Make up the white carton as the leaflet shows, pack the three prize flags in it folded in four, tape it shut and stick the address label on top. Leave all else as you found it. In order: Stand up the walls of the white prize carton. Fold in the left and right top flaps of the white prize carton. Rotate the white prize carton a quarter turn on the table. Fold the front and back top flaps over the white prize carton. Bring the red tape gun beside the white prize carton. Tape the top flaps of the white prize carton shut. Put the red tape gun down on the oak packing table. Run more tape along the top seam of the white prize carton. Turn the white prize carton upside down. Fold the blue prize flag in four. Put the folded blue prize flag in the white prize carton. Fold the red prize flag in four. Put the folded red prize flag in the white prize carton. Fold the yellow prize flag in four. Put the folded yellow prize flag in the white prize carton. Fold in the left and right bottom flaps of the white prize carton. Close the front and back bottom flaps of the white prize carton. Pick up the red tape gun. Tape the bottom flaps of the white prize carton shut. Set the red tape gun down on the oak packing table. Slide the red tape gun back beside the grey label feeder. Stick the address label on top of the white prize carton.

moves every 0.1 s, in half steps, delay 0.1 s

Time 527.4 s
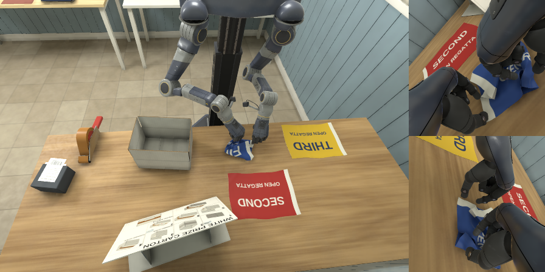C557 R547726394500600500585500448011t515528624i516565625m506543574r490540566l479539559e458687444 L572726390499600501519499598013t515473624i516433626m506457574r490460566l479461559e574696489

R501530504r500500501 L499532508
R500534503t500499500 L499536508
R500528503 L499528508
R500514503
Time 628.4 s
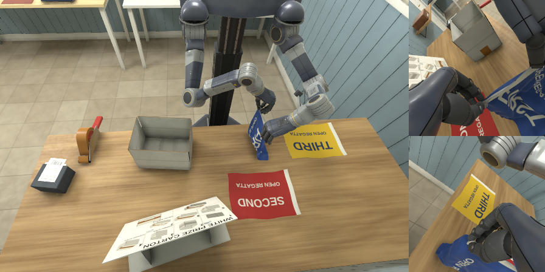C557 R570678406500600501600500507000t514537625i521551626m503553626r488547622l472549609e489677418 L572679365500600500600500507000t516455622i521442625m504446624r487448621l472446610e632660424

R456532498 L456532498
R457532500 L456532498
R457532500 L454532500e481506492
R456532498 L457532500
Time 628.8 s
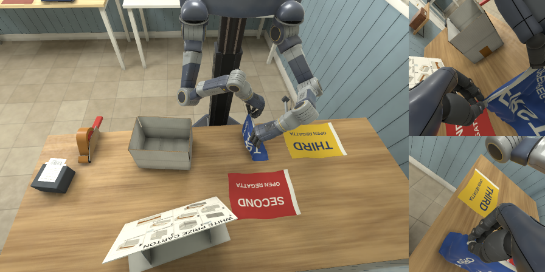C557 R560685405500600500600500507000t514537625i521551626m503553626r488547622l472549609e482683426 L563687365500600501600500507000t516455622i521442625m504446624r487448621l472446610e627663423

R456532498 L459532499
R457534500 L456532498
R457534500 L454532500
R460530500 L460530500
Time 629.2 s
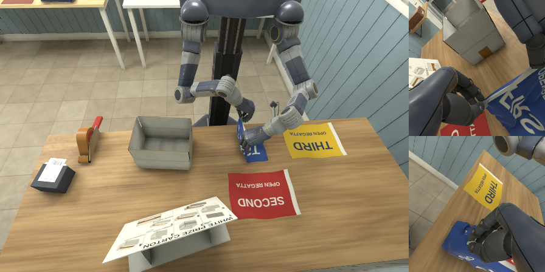C557 R551693404500600500600500507000t514537625i521551626m503553626r488547622l472549609e477689435 L553694364500600500600500507000t516455622i521442625m504446624r487448621l472446610e622665422

R476516501 L476518501
R491504502
hold
hold
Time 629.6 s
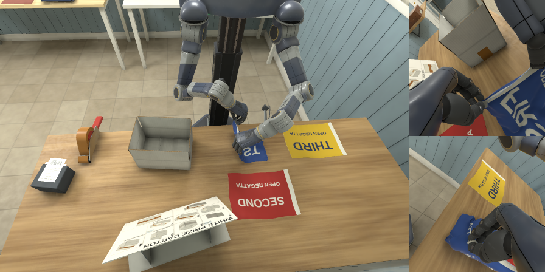C557 R545697404500600500600500507000t514537625i521551626m503553626r488547622l472549609e475692441 L547699364500600500600500507000t516455622i521442625m504446624r487448621l472446610e619666421

hold
hold
R501500502
L501498502
hold
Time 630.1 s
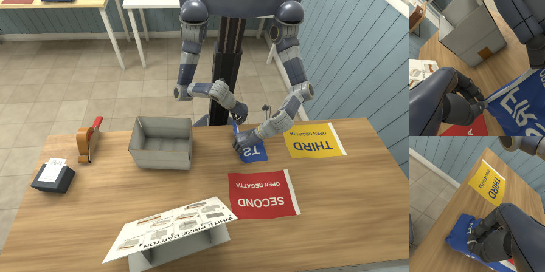C557 R545697404500600501600500507000t514537625i521551626m503553626r488547622l472549609e475692441 L547699364500600500600500507000t516455622i521442625m504446624r487448621l472446610e619666421

hold
hold
R518516504 L515514503
R535532506 L532530503
R546532508 L544532504
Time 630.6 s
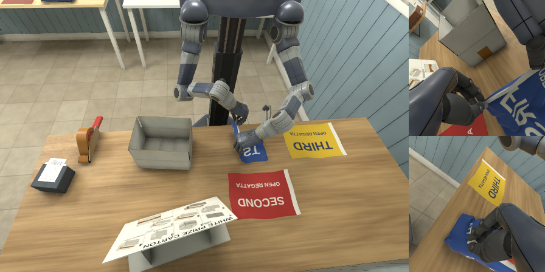C557 R547699404500600501600500507000t514537625i521551626m503553626r488547622l472549609e476692441 L549700364500600500600500507000t516455622i521442625m504446624r487448621l472446610e619667422

R550526507 L549524505
R553522507 L548522506
R553522507 L546520505e522504519
R549526505 L545524506
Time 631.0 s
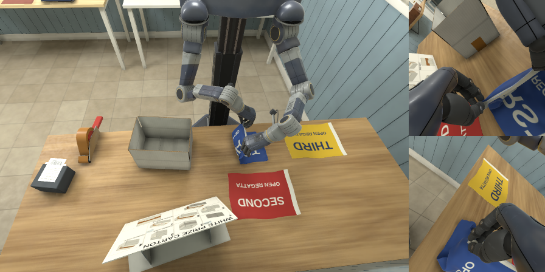C557 R558705405499600501600501507000t514537625i521551626m503553626r488547622l472549609e480692440 L559706364500600500600500507000t516455622i521442625m504446624r487448621l472446610e624671427

R545532506 L544528504
R543534507 L541532504
R543536507 L539534505
R542538506 L536536505
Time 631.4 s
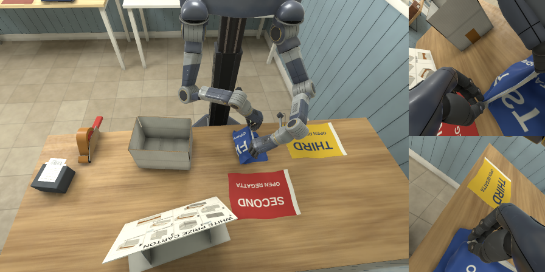C557 R568712406499600501600501507000t514537625i521551626m503553626r488547622l472549609e483691438 L569713365500600500600500507000t516455622i521442625m504446624r487448621l472446610e627673432

R539540505e511498492 L535538503
R534544505e510498493 L531542504
R529546505 L528542504
R528546507 L525544503
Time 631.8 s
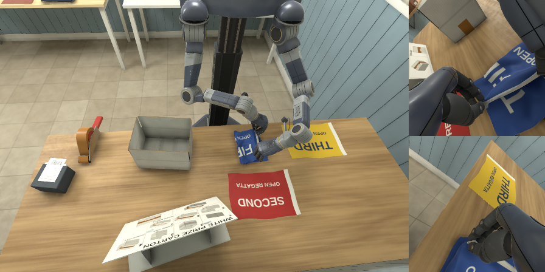C557 R577722406499600501600501507000t514537625i521551626m503553626r488547622l472549609e486691437 L577722366500600500600500507000t516455622i521442625m504446624r487448621l472446610e628676436

R526544505m501494497 L525540503
R515528503t502510496i499496498m501499498r499505501l499505500 L515522503t499499499i499503498m500498500r500496501l500497500
Rt501498499i500510501m500508499r500511501l499511501 L504506502t499510502i500496500m500492501r500491500l500492500
Rt501490500i500515500m500512500r499522502l500518500 Lt499517502i500491500m500488501r501490500l499487500
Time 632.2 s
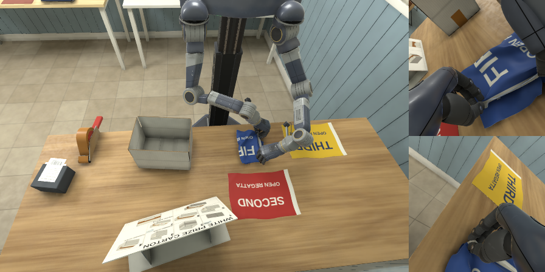C557 R582731407499600501600501507000t514537625i521551626m504553626r487548622l472550609e489691436 L582730366500600500600500507000t516456622i521442625m504445624r487447622l472445610e628678438

Rt501488500i500517500m500513500r500515499l501513500 Lt499517502i500491501m500490501r501492499l500489500
Ri500509499r500510499 L497498502t499510501r500492500l501492500
Rt500496500m500503500r501502499l501504499 Lm500498500
Lt500501500
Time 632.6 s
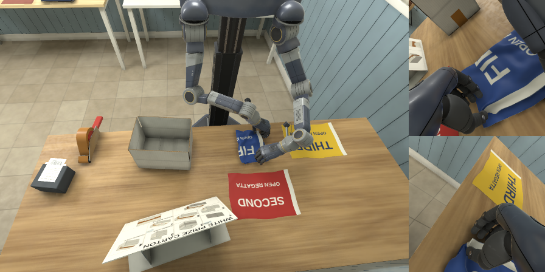C557 R582731407500600501600500507025t515527624i521568626m504567625r487567622l472567610e489691437 L582730366500600500600500507024t515473624i521433625m504434625r488436621l472432610e628677438

R500494503 L500494503
R501474502l500501500 L502468503
R500454500 L507442502500498500500e519484495
R490450500500504500500 L509444506500488500500e522490506
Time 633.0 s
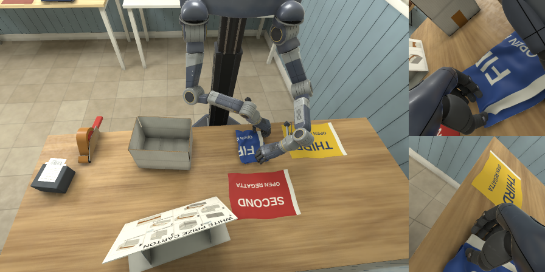C557 R583728407500600501600500507027t515526624i521568625m504567625r488568622l473569609e489690436 L583727366500600500600500507026t515474624i521433626m504433625r488432622l473430610e629677438

R476454498500508500500 L512460509500478500500
R462462496500512500500 L513472510500472500500
R451472495500514500500 L513478510500468500500
R448476494500516500500 L513480510500468500500
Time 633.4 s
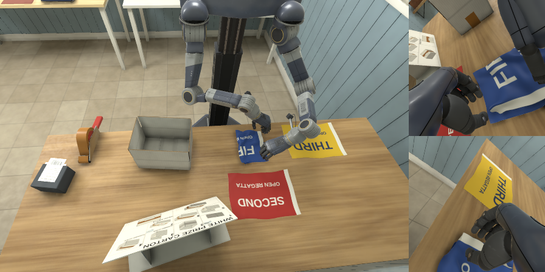C557 R578718406500600500600500501027t515526624i521568625m504567625r488567622l472570609e487691437 L586718367500600500598500522026t515474624i521433626m504433625r488432622l473430610e633677442

R448476494500516500500 L513480510500470500500
R450476493500514500500 L513478510500470500500
R450476493501514502500 L514480512500470500500
R451478492501516502500 L511484514500470500500
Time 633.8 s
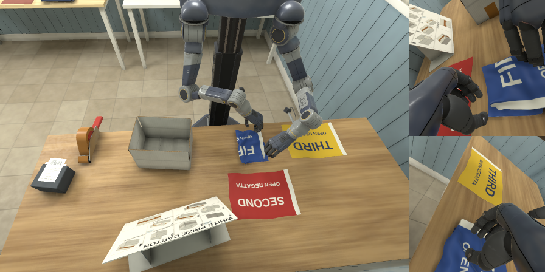C557 R567713404501600500599499489027t515526624i521568625m504567625r488567622l472570609e482694444 L589713369500600500590500545026t515474624i521433626m504433625r488432622l473430610e634681450

R453482488500518500500 L507488515502470499500e499512528
R458486484500520500500 L502492519502470499500e496514528
R464490479500522503500 L499494521500470500500
R467496477500522503500 L497494522500470500500
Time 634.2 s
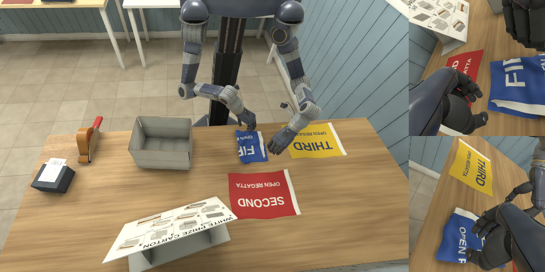C557 R557709401501600500597499475027t515526624i521568625m504567625r488567622l472570609e480696449 L591711373500600500577500564026t515474624i521433626m504433625r488432622l473430610e633685457

R468496474500524500500 L496496521500470497500
R469496473500524500500 L496496521500470497500
R469496473500524500500 L497496522500470500500
R468494474500524500500 L497496522500470500500
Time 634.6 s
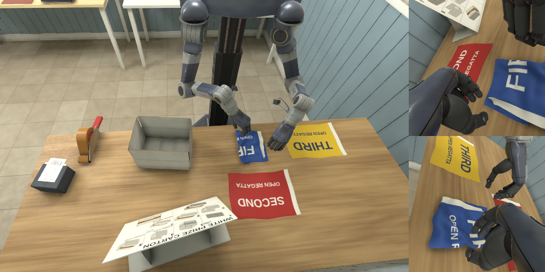C557 R550708395500600501591500458027t515526624i521568625m504567625r488567622l472570609e480696452 L591710377500600500559500581026t515474624i521433626m504433625r488432622l473430610e628690464

R469494476500522500500 L497496522500470500500
R469496473498522501500 L497494522500470500500
R469496473498524501500 L497496522500468500500
R469496476500524500500 L497496522500468500500
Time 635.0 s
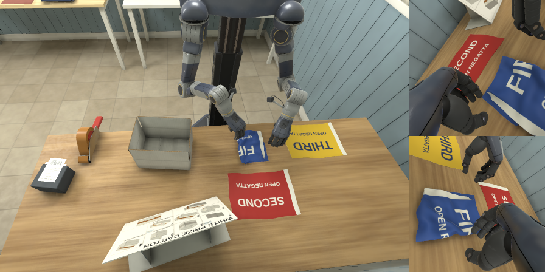C557 R543707389500600501582500443027t515526624i521568625m504567625r488567622l472570609e480697453 L590709382500600500538500592026t515474624i521433626m504433625r488432622l473430610e620694470

R470496477500522500500 L499494521502472499500
R482498486500514500500 L500496513502484499500
hold
L500500503
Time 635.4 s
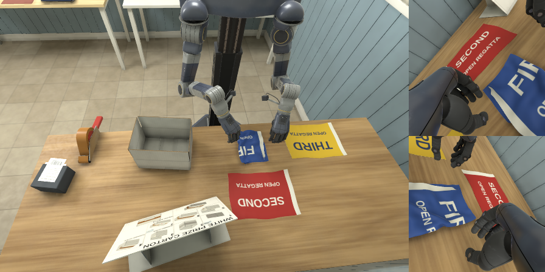C557 R537707384500600501572500431027t515526624i521568625m504567625r488567622l472570609e479697453 L590708385500600500519500598026t515474624i521433626m504433625r488432622l473430610e613697474

L500500503499500498500
R500498503
hold
hold
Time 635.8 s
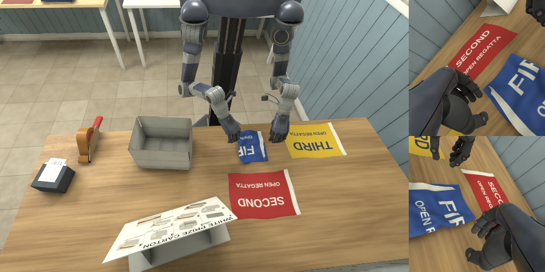C557 R537707384500600501572500431027t515526624i521568625m504567625r488567622l472570609e479697453 L590709385500600500519500598026t515474624i521433626m504433625r488432622l473430610e612697475

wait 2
L500500503
hold
L498500501
hold
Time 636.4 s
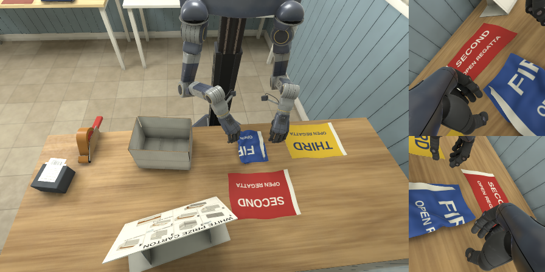C557 R537707384500600501572500431027t515526624i521568625m504567625r488567622l472570609e479697453 L590709385500600500519500598026t515474624i521433626m504433625r488432622l473430610e612697475

hold
L488514507500492500500t500508500i500492500m500492500r500492500l500492500
L477530513500484500500t500504500i500496500m500496500r500496500l500496500
L471534515500482500500t500511500i500489500m500489500r500489500l500490499
L471534515500484500500t500503500i500497500m500497500r500497500l500498499
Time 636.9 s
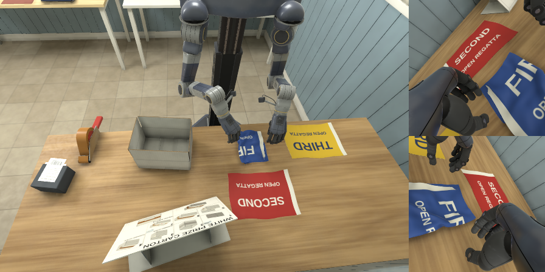C557 R537707384500600501572500431027t515526624i521568625m504567625r488567622l472570609e479697453 L587713387500600500511500599036t515478624i521428626m504428625r488427622l473425610e602699480

L476536511500486500500t500510500i500490500m500490500r500490500l500490500
L480538507500490500500t500509500i500491500m500491500r500491500e409494532
L488542507e413488528
L491540504499498498500r500497500l500497500e440490523
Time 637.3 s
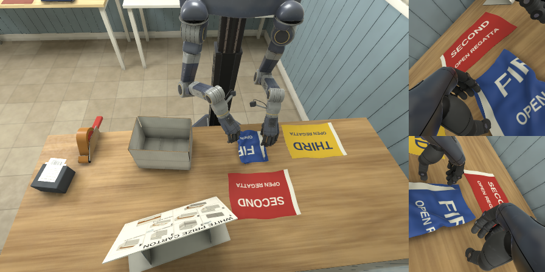C557 R537707384500600501572500431027t515526624i521568625m504567625r488567622l472570609e479697453 L582721389499600501503499600055t515488624i521418626m504418625r487417622l472415610e587699486

L494526505
hold
hold
hold
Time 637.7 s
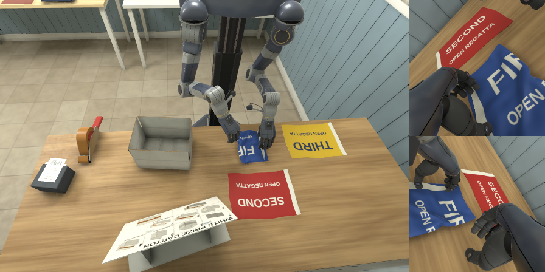C557 R537707384500600501572500431027t515526624i521568625m504567625r488567622l472570609e479697453 L581726389500600500502500600062t515491624i521414626m504414625r487414622l472412610e579697489

hold
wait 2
L501498502
hold
hold
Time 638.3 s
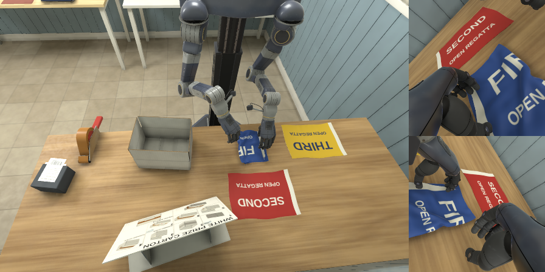C557 R537707384500600501572500431027t515526624i521568625m504567625r488567622l472570609e479697453 L581726389500600500502500600062t515491624i521414626m504414625r487414622l472412610e579697489

L500512503
L500524503
L500528503
L500526503
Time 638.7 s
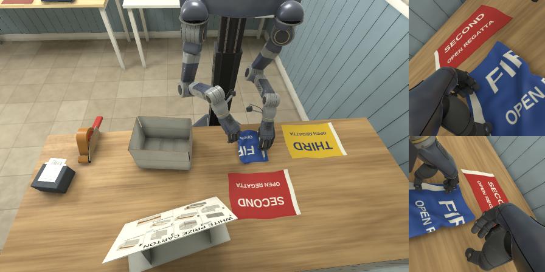C557 R537707384500600501572500431027t515526624i521568625m504567625r488567622l472570609e479697453 L581731389500600500502500600062t515491624i521414626m504414625r487414622l472412610e577697490

L500516503
hold
L501500502
hold
hold
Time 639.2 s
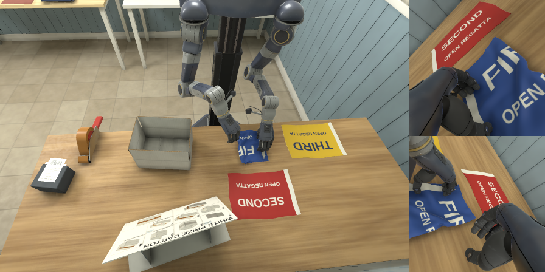C557 R537707384500600501572500431027t515526624i521568625m504567625r488567622l472570609e479697453 L581733389500600500502500600062t515492624i521414626m504414625r487414622l472412610e576697491

Lt500501500
hold
L500502503t501501500
hold
L501502502
L501504502t500495500i500504500m500505500r500505500l500503500
hold
Li500504500m500505500r500505500l500503499
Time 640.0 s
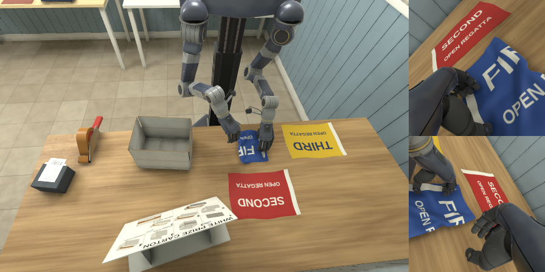C557 R537707384500600501572500431027t515526624i521568625m504567625r488567622l472570609e479697453 L581733389500600500502500600062t515492624i521415626m504415625r487415622l472413610e576696491

Lt500495500i500504500m500505500r500505500l500503499
Li500504500m500505500r500505500l500504500
Lt500495500i500505500m500505500r500505500l500506500
Li500505500m500505500r500505500l500506500
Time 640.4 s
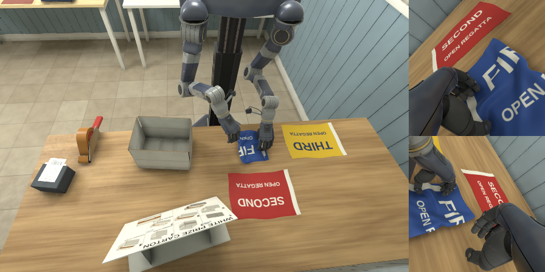C557 R537707384500600501572500431027t515526624i521568625m504567625r488567622l472570609e479697453 L581733389500600500502500600052t515487624i521419626m504421625r487422622l472418609e576696491

Lt500495500i500505500m500505500r500505500l500505500
Li500506500m500505500r500505500l500505500
Lt500495500i500506500m500505500r500505500l500505500
Lt500495500i500506500m500505500r500505500l500505500
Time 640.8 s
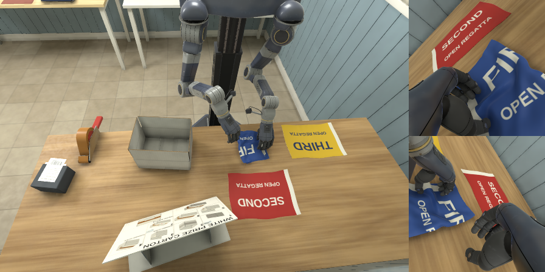C557 R537707384500600501572500431027t515526624i521568625m504567625r488567622l472570609e479697453 L581733389500600500502500600043t515484624i521424626m504427625r488428622l472425609e576696491

Lt500495500i500506500m500505500r500505500l500505500
Lt500495500i500507500m500505500r500505500l500505500
Lt501494500i500507499m500505500r500505500l500505500
Lt501494500i500507499m500505500r500506500l500505500
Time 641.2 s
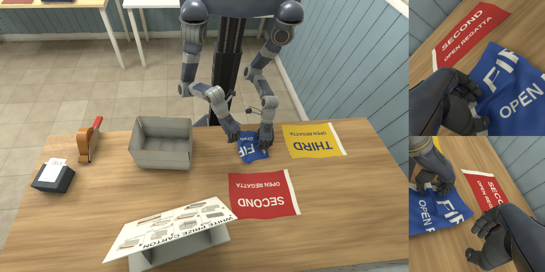C557 R537707384500600501572500431027t515526624i521568625m504567625r488567622l472570609e479697453 L581733389500600500502500600033t514480625i521431626m504434625r488435622l472432609e576696491

Lt500494500i500506500m500505500r500506500l500505500
Lt500493500m500505500r500506500l500505500
Lt500493500i500505500m500505500r500506500l500505500
Lt501493500i500506500m500505500r500506500l500505500
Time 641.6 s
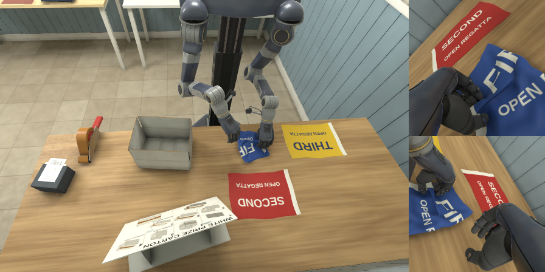C557 R537707384500600501572500431027t515526624i521568625m504567625r488567622l472570609e479697453 L581733389500600500502500600021t514475625i521438626m504440625r487442622l472438609e576697491

Lt501492500i500506500m500505500r500506500l501505500
Lt501492499i500507499m500505500r500506500l501505500
L498502501t501491499i500508499m500505500r500505500l500505500
Lt500491499i500507499m500505500l500505500
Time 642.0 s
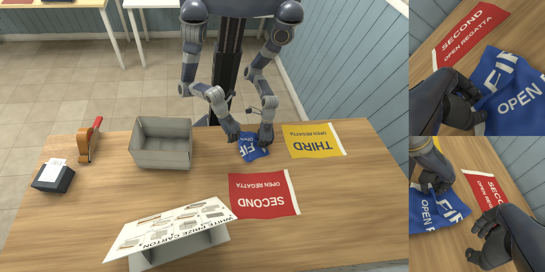C557 R537707384500600501572500431027t515526624i521568625m504567625r488567622l472570609e479697453 L581733389500600500502500600009t515469625i521444626m504446626r487450622l473445609e576697491

L501504502i500506499m500506499l500505500
Lt501495499i500504499m500502499
L500504503t501488497i499506498m500504498
Lt502483495i499509497m500505498
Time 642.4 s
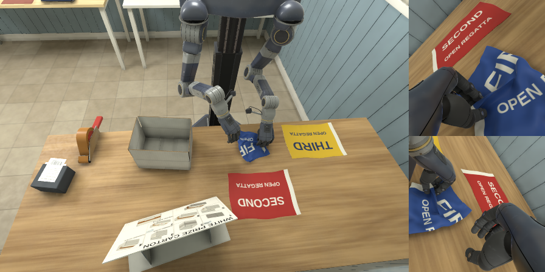C557 R537707384500600501572500431027t515526624i521568625m504567625r488567622l472570609e479697453 L581733389500600500502500600004t514467626i521448626m504449626r487453622l472451609e576697491

Lt502480493i499511496m501506497
hold
Lt502480493
hold
Lt502482494
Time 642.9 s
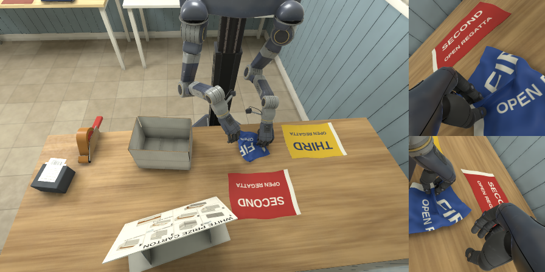C557 R537707384500600501572500431027t515526624i521568625m504567625r488567622l472570609e479697453 L581733389500600500502500600001t515465625i521449626m504449626r487453622l472451609e576697491

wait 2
R515510503500502500500t500493500i500507500m500508500r500508500l500508500 L500502503500512500500
R529522505500506500500 L500502503500524500500
R533526507498506501500t500494500i500506500 L501502502501526502500
R533524507498506501500 L502500503501526502500
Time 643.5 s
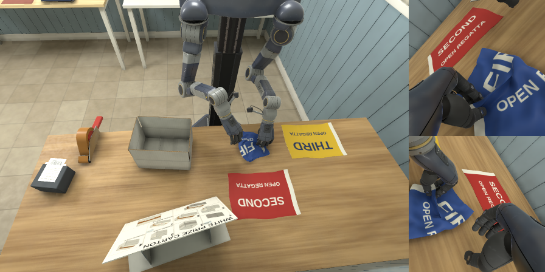C557 R541710385500600501570501429039t515520624i521574625m504574625r488574622l472577609e480697454 L581733389500600500513500599001t515465625i521449626m504449626r487453622l472451609e579697490

R533526507500506500500 L502500503500528500500
R532526506499506498500 L500500503500528500500
R529528505499506498500 L501498502500526500500
R526530505500504500500 L501498502498526501500
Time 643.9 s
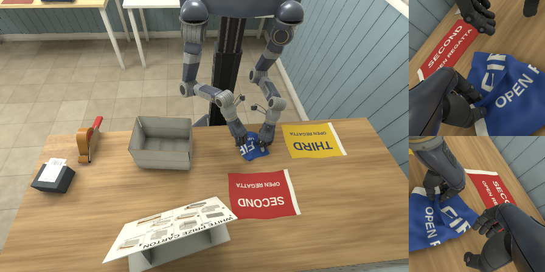C557 R549717386500600500566500425042t515519624i521575625m504575625r488575622l472577609e482698455 L581732389500600500535499594001t515464625i521449626m504449626r487453622l472451609e586699487

R526532505500504500500 L500498503498526501500
R525532503500504500500e499498498 L500498503500526500500
R522532503500504500500e499498496 L501498502500526500500
R522530503499504498500e502500499 L501498502500524500500
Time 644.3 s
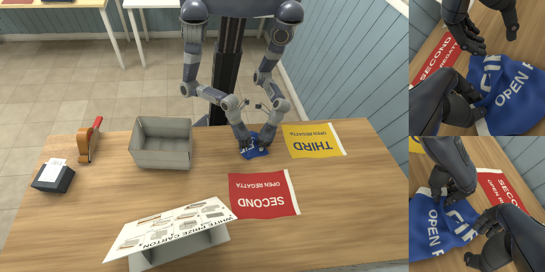C557 R554723386500600501564501424042t515519624i521575625m504575625r488575622l472577609e483697455 L581732389500600500551500586001t515464625i521449626m504449626r487453622l472451609e590699485

R514518505 L500498503500516500500
R504504505500502500500 L498498501
hold
R498498501
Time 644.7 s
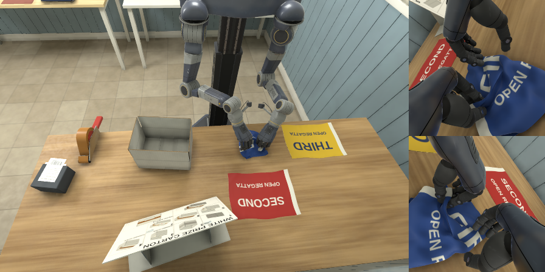C557 R557727387500600501563501422042t515519624i521575625m504575625r488575622l472577609e483697455 L581732389500600500559500580001t515464625i521449626m504449626r487453622l472451609e595699483

hold
hold
R500512500
R500524500
R498530501
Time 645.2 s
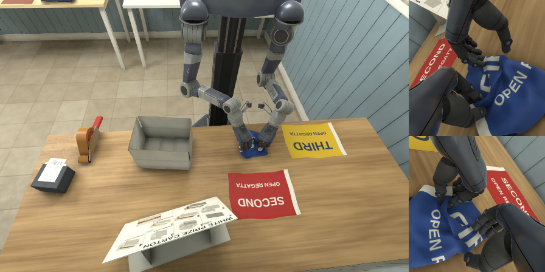C557 R557729386500600501563501422042t515519624i521575625m504575625r488575622l472577609e483697455 L581732389500600500559500581001t515464625i521449626m504449626r487453622l472451609e595699483

R498528501
R500516503
hold
hold
